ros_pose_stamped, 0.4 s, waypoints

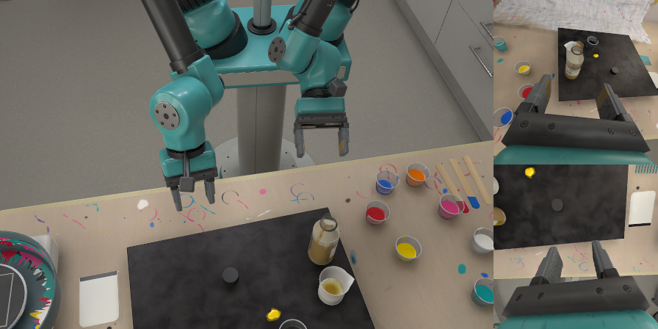R 659 -209 200, 38 3 -93, 21 -98 5, 52. L 580 52 216, 89 -4 -45, -5 -100 0, 76. Camera 1159 -149 957, -60 5 -80, 9 100 0
right_pose: {position: {x: 0.6591, y: -0.2090, z: 0.1995}, orientation: {x: 0.975, y: 0.107, z: 0.193, w: 0.006}}
right_gripper: {position: 0.0516}
left_pose: {position: {x: 0.5798, y: 0.0521, z: 0.2162}, orientation: {x: 0.852, y: -0.019, z: 0.524, w: 0.014}}
left_gripper: {position: 0.0759}

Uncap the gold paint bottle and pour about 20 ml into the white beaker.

right_pose: {position: {x: 0.6601, y: -0.2086, z: 0.1991}, orientation: {x: 0.976, y: 0.108, z: 0.191, w: 0.006}}
left_pose: {position: {x: 0.5742, y: 0.0518, z: 0.2204}, orientation: {x: 0.854, y: -0.019, z: 0.520, w: 0.014}}
